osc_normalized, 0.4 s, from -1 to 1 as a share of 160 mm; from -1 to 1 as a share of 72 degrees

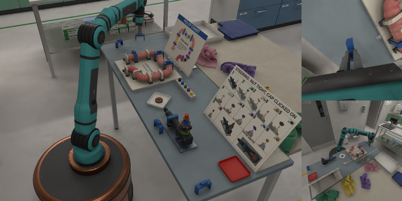R 749 297 977, 0 1 -100, -71 -70 0, 11. Base. Camera -420 -1108 1848, 52 58 -63, 74 -67 0

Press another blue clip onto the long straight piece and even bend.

[-0.225, -0.503, 0.118, -0.001, -0.002, -0.472, 1.00, 0.000, 0.000, 0.000]
